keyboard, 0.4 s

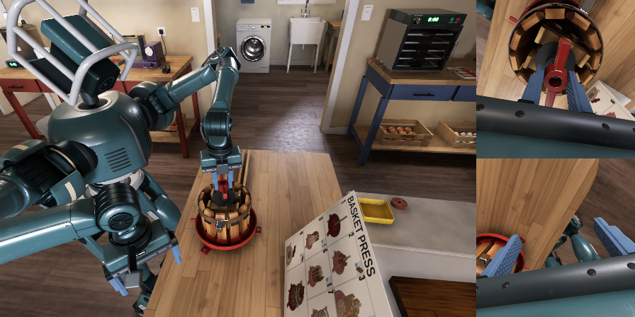R -196 501 261, 1 100 0, -83 1 -55, 106. L -56 503 532, 1 100 0, 98 -1 17, 31. Base. Camera 1504, -1 61 80, 100 2 0

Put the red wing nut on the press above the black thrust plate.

L> f6 x13
